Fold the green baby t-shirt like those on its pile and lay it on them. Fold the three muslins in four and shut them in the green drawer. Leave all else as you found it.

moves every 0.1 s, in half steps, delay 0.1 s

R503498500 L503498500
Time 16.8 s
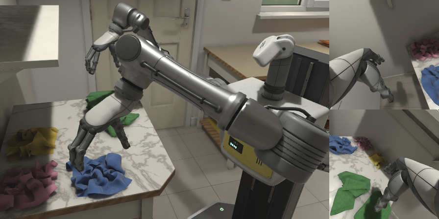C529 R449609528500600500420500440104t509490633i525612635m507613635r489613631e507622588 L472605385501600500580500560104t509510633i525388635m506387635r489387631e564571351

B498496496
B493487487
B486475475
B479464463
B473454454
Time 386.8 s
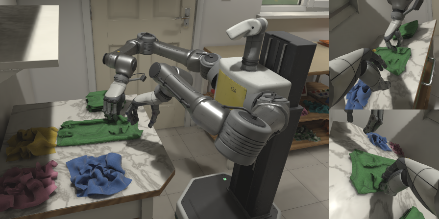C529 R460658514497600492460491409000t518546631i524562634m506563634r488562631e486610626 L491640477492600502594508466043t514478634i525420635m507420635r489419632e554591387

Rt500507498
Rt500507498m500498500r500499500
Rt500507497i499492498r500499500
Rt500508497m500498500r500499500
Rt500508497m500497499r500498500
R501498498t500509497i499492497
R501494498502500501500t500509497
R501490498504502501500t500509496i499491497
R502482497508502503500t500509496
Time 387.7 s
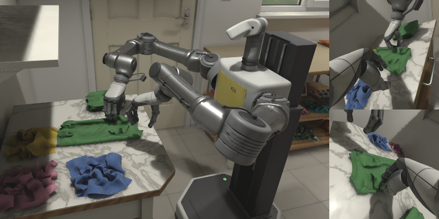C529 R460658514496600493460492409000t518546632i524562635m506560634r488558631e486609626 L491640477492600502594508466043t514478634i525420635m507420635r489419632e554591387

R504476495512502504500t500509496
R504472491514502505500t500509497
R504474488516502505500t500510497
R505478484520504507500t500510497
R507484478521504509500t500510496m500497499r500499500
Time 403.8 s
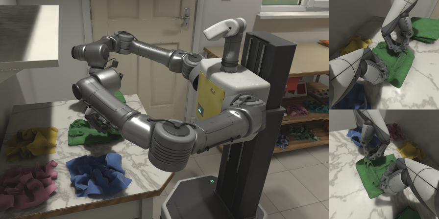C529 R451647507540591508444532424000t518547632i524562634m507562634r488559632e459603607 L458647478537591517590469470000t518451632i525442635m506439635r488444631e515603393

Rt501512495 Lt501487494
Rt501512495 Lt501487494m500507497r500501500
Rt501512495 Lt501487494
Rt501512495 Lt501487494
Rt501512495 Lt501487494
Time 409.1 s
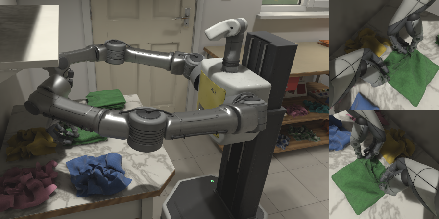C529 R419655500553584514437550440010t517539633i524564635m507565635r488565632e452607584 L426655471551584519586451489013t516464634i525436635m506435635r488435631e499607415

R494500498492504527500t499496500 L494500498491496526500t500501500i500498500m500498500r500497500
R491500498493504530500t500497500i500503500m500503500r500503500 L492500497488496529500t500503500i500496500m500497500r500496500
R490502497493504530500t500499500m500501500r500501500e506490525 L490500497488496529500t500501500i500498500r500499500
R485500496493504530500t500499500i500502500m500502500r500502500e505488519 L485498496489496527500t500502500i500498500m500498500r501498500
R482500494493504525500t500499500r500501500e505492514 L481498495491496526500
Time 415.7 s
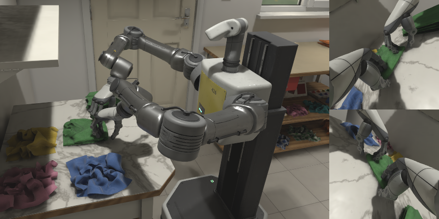C529 R448660511491599489442486420033t515527634i525576635m507577635r488575632e469602623 L456659481487599505594514470036t515474634i525422635m506422635r489423632e519595391

Rt500501500i500499500m500499500r500500499 Lt500501500i500501500m500501500r500501500
Rt500506499i500496499m500498500r500497500 Lt500497500i500504500m500504500r500504500
Rt500500501i500498500m500499500 Lm500504501
Rt500502500i500496500m500496500 Lt500497500i500504500m500504500
Lt500496500m500501500r500503500
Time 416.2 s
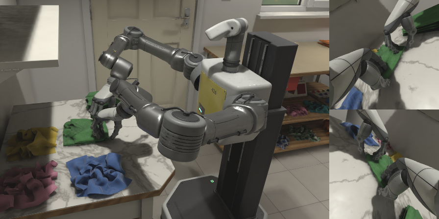C529 R448660511491599489442486420030t515529634i525575635m507576635r488572632e469602623 L456659481487599505594514470029t515471634i525426635m506426635r489428632e519595391

Rt500501500i500496500m500496500 L503500500t500501500i501500500m500501500r500500499
Rt500506499m500499500r500498500 L503502500t500499500i500501500r500501500
R502502501t500499500i500499500r500501500 Lt500494498i500504499m500503499r500503500
R502504501t500499500i500499500r500499500 L502502501t500499500i500502500m500502500r500500501
Rt500504499i499495499m500498500r500497500 Lt500497500i500504500m500505500r500502500
Rt500500501i500497500 Li500504500
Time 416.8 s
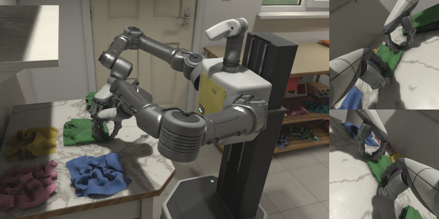C529 R448660511491599488442485420026t515531634i525573636m507574635r488571632e469602623 L456659481487599505594514470022t516466633i525429635m506429635r489431631e519595391

Rt500502501i500495500m500496501 Lt500499500i500501500m500501500r500503500
Rt500501501m500496500 L501502498t501492498i499505499m500502499r500504500
Rm500495500 Lt501485495i499509497m500505498r500504500
Rt500505499i499495499m500498500r500497500 Lt501485495i499510497
Rt501510497i499493498m499497499r500496500 L503502500t500491497i499507498
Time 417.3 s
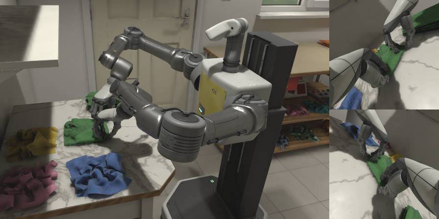C529 R448660511491599488442485420019t516534634i525569636m507570636r488567632e469602623 L456660481487599505594514470003t518455630i524437633m506434634r489435631e519595391

Rt501510497i499492498m499497499r500496500 Lt499498500i500502500r500501500
Rt500506498i499494498 L502502501t499500501m500501500r500501500
Rt499502500 Lt499502501i500501500r500502500
Rt499499501i500498500 Lt499503501i500500501r500502500
R502504501 L503502500t498504502i500499501m500500501r500502500
Rt499499500r500499500 L503504500t499505502i500498501
Rt499498500r500498500 Lr500501500
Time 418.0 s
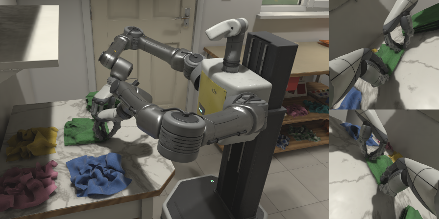C529 R448660511491599488442485420010t517541633i525565635m506569635r488563632e469602623 L456660481487599505594514470007t517459633i524437634m506435635r489438631e519596391

Ri500499500 Lt499503501r500502500
Lt499501500m500501500
R502506501t500505499i500496499m500497500 Lt500495499i500502500m500502500r500501500
Rt501512496i499492497m500495499 Lt501489496i500505498m500504499
R502504501t501516494i499490496m500494498 Lt501486496i499506498m500504499
Rt501513495 Lt501489496i499506498m500505499
Rt500507498i499494498 Lt500490496i499507498m500504499
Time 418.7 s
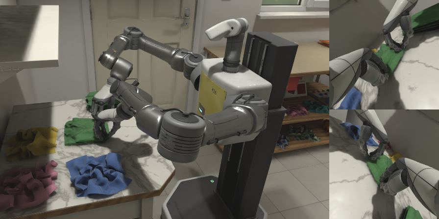C529 R448660511491599488442485420000t519550629i524560633m506565634r488562632e468602623 L456660481486599505594514470000t518454632i524438634m506437634r489440631e519596391

Rt499504499 Lt500489496i499508498m500504499r500501500
R502504501t499505498m500497499r500499500 L501504498t500489495m500504498
Rt499505498i499493498m500496500r500498500 Lt500489495i499509497r500502500
Rt499505498 Lt500488496m499505499
Rt499506498 Lt500488496
Rt499506498i499493498m500496499 Lt500488496
Rt500507498r500499500 Lt501487495i499510497m500505498r500501500
Rt500507497i498492497 Lt501487495
Rt500508497i498491497m500496499r500498500 Lt501487495r500501500
R502506501t500508497 Lt501487494m500505498r500501500
Rt500508497 Lt501486494
Rt500509496 Lt501486494
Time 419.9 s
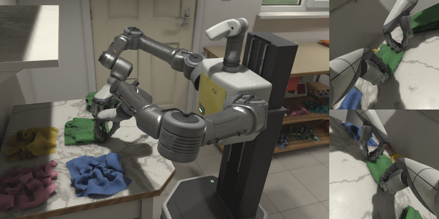C529 R448660511491599488442485420000t519551631i525560635m506562634r488558631e468602623 L456660481486599505594514470000t518454632i525440635m507439635r489444632e519596391

Rt500509496i499490496m499496499r500499499 Lt501486494
Rt500509496 Lt501486494
Rt500509496r500499500 Lt501486494
Rt500509496 Lt501486494
Rt500509496m500497499 Lt501486494
Rt500509496 Lt501486494
Rt500509496 Lt501486494
Rt500509496 Lt501486494
Rt500509496 Lt501486494
Rt500509496 Lt501486494
Rt500509496 Lt501486494
R503504502t500509496 L503504500t501486494
R502502501502500497500t500509496 L503500500500500497500t501486494
R502496501502500494500t500509496 L503496500501500496500t501486494
R502492501503500492500t500509496 L501490498500500493500t501486494
R502486501503502492500t500508497 L501484498502500491500t501486494
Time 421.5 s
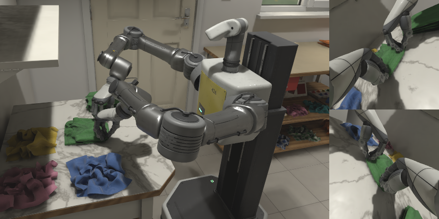C529 R448659511494599489442487420000t519551631i526559635m506560633r488557632e468602623 L456659481488599505594513470000t518454632i525440635m507440635r489444632e519595391

R500480500504502491500t500508497 L501480498502500491500t501486494i498510496
R500478500504500491500t500508497 L501480498503500492500t501486494
R501480498502500491500t500508497m500498500 L500482500503502492500t501486494
R501486498502500494500t500509496r500499500 L500486500502500494500t501486494
R501492498t498490503i499501500m500503502 L501490498t501486494
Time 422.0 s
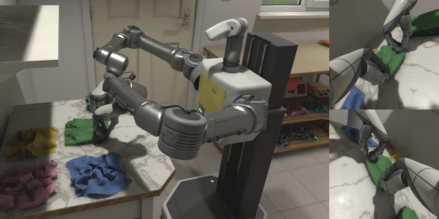C529 R448655511502600492440495420000t519551631i526559635m506558633r488557632e468600622 L456655481496600507595506470000t518454632i525440635m507441634r489444632e519593392

R501496498501500498500t499494504i499498501m500500502r500495500 Lt501486494
Ri499497500m500498501r500495500 L503498500t501486494
R503498500t500500501i500496500m500496500r500500499 Lt501486494
Rt500503499m500499500 Lt501486494
Rt501511496i499494498m500498499r500503500 Lt501486494
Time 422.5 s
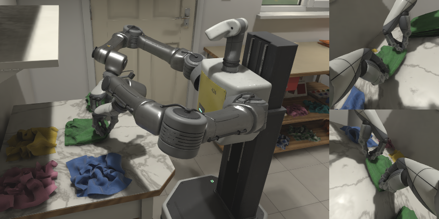C529 R448654511502600493440496420000t518545635i525557635m506557635r488553631e468600622 L456654481497600507595505470000t518454632i525440635m507441634r489444632e519593392

R503496500t502516494i498491497m500497498 Lt501486494
R503494500499500502500t502519493i497489496m500496498 Lt501486494
R504492501496502505500t501512495i498492497m500498499r500501500 Lt501486494
R507490500495502506500t500503498i499496498m501500500r500502500 Lt501486494
R509488502495502506500t499491500i500504500m500505501r500506500 L503496500t501486494
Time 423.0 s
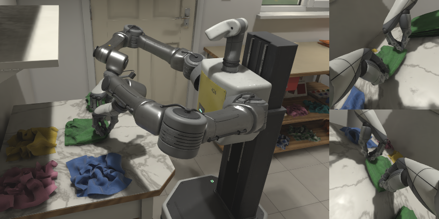C529 R448653511500600491440493420000t518549634i525558636m506556634r488556631e468599622 L456654481497600507595505470000t518454632i525440635m507441634r489444632e519593392

R509488502494504508500t499494501i500501500m500502501r500502500 Lt501486494
R509490502494504508500t499493501i500504500m500504501r500504500 L501496498t501486494
R510490500494504508500 Lt501486494
R510490500494502508500t499494500i500505500m500506500r500505500 L501496498t501486494
R509492502493502510500t500499500i500501500m500501500r500501500 L503496500t501486494
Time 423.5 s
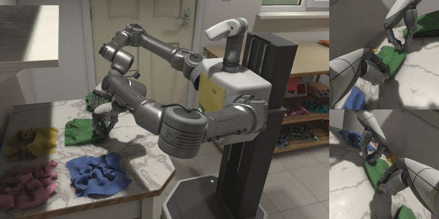C529 R449651511494599486438485423005t517540634i525561635m507560635r488561631e470598625 L456654481497600507595505470000t518454632i525440635m507441634r489444632e520593392

R509494502491504508500t500497500i500503500m500504500r500503500 L503496500t501486494
R509494502492504507500t500499500i500501500m500501500 L503496500t501486494
R507496500494504508500t499495500i500505500m500505500r500505500 L503494500t501486494
R508496499494502508500t500499500i500501500m500501500r500501500 Lt501486494
R508498499494502508500t499497500i500504500m500504500r500504500 L501494498t501486494
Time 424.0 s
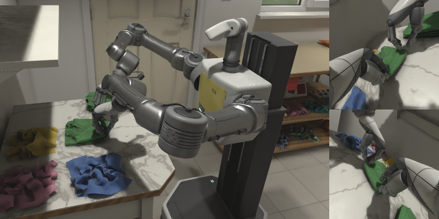C529 R451650511486597480438475426014t516535634i525566635m507566635r488566631e472598627 L456653481497600507595505470000t518454632i525440635m507441634r489444632e520593392

R507498500494504508500t500499500i500501500m500501500r500501500 L501494498t501486494
R506498499494504508500t499496500i500504500m500504500r500505500 L503494500t501486494
R507498498493504510500t500499500i500501500m500501500r500501500 L502494501t501486494
R507500498493504510500t499496500i500504500m500504500r500504500 L502494501t501486494
R506500499494502508500t499494500i500506500m500506500r500506500 L503494500t501486494
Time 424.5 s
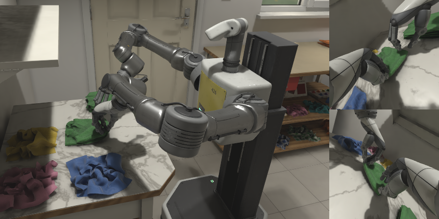C529 R452649511478594474437466430020t516532634i525569635m507569635r488570631e473599628 L456652481497600507595505470000t518454632i525440635m507441634r489444632e520592392

R504502498491502511500t498491500i500509500m500509500r500509500 L503494500t501486494
R505506496486504515500t498489500i500510500m500511500r500510500 L501492498t501486494
R508514496483504515500t498489500i500511500m500511500r500510500 L501492498t501486494
R508518496483504515500 L503492500t501486494
R506520495486502515500 L503492500t501486494
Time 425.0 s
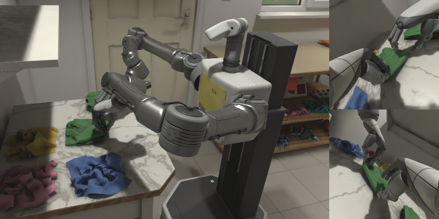C529 R452651510467588465440452436048t513519634i525583636m507583635r488583631e473604630 L456651481497600507595505470000t518454632i525440635m507441634r489444632e520591392

R506518495487502513500e495562504 L503492500t501486494
R506514495490502510500e496578505 Lt501486494
R504510498492502507500e501578508 L502496501t501486494
Re504552505 Lt501486494
Lt501486494
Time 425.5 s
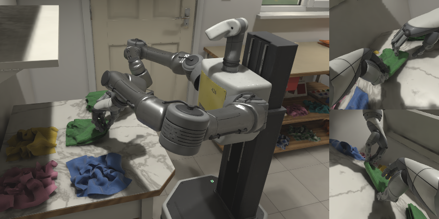C529 R453655509460581458443442442053t513516634i525585635m507586635r488585631e472619631 L456650481497600507595505470000t518454632i525440635m507441634r489444632e520591392

Lt501486494
Lt501486494
Lt501486494
Lt501486494
Lt501486494
R504498495 Lt501486494
R504500491 Lt501486494
R504500485 Lt501486494
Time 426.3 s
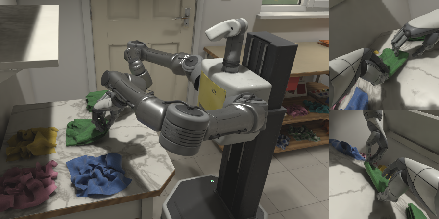C529 R453655509459581458444441442053t513516634i525585635m507586635r488585631e472623631 L456649481497600507595505470000t518454632i525440635m507441634r489444632e520591392

R503500482 Lt501486494
R502500481 Lt501486494
R502502481 Lt501486494
R497500485 Lt501486494
R493500487 Lt501486494
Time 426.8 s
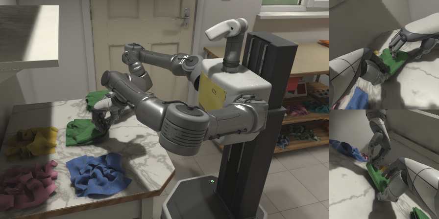C529 R453656505459581458444441442053t513516634i525585635m507586635r488585631e469625627 L456649481497600507595505470000t518454632i525440635m507441634r489444632e520591392

R487500487 Lt501486494
R483500489 Lt501486494
R480500490t500499499 Lt501486494
R480500490 Lt501486494
R483498489 Lt501486494
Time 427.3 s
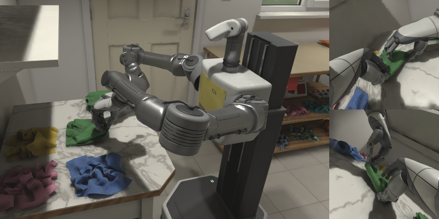C529 R448656502460581458443442442052t513517634i525585635m507586635r488585631e467626624 L456649481497600507595505470000t518454632i525440635m507441634r489444632e520591392

R485498493 Lt501486494
R487498500 Lt501486494
R488498506t500500501 Lt501486494
R491498511 Lt501486494
R493498512 Lt501486494
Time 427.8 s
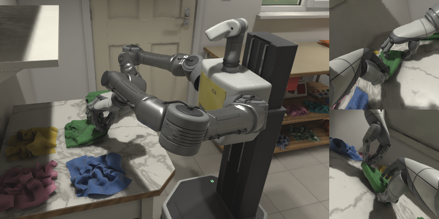C529 R445656501459581458444441442053t513516633i525585635m507586635r488585631e467626624 L456649481497600507595505470000t518454632i525440635m507441634r489444632e520591392

R497498510 Lt501486494
R498498506t500499500 Lt501486494
Lt501486494
Lt501486494
Rt500499500 Lt501486494
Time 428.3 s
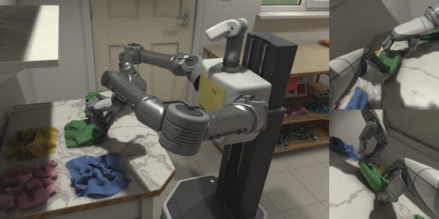C529 R443656503459581458444441442053t513517634i525585635m507586635r488585631e469624627 L456649481497600507595505470000t518454632i525440635m507441634r489444632e520591392

Lt501486494
Lt501486494
Lt501486494
R503500500t500498500 Lt501486494
R501500498504500498500t500500499i500499500m500499500r500499500 Lt501486494
R500502497506500495500t500500499 Lt501486494
R498502496509500492500t500501500 Lt501486494
R498502499511500489500t500502501i500499500r500497500 Lt501486494
R498502499514500488500t500506500i499496499m500498499r500494500 Lt501486494
R498504499515500487500t501512498i499492499m500496499 Lt501486494
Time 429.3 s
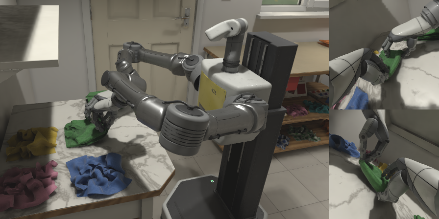C529 R443657503464586463440448438050t513519634i525585635m507585635r488584631e468621625 L456649481497600507595505470000t518454632i525440635m507441634r489444632e520591392

R498504499515500487500t501519496i499488498m500493499r500496500 Lt501486494
R498504499514500485500t501517497i500490499m500493500r500497500 Lt501486494
R501504498513500487500t500512498i500492499m500493500r500496500 Lt501486494
R502502501514500488500t499507499i500494500m500494500r500494500 Lt501486494
R503502502514500488500t499505499i500494499m500494499r500494500 Lt501486494
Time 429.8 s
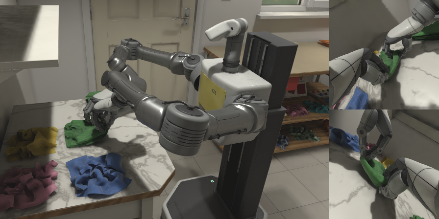C529 R443659503476594475435466432017t517539631i524571634m507575635r488576631e465615620 L456649481497600507595505470000t518454632i525440635m507441634r489444632e520591392

R503502502510500490500t499503500r500494500 Lt501486494
R505502504505500494500t499503499i500496499m500496499r500495500 Lt501486494
R506502505504500495500t499505499i499495500m500496500r500496500 Lt501486494
R506500505t499507498i499494499m500496499r500497500 Lt501486494
R505500504503500500500t500508498i499494499m500495500r500497500 Lt501486494
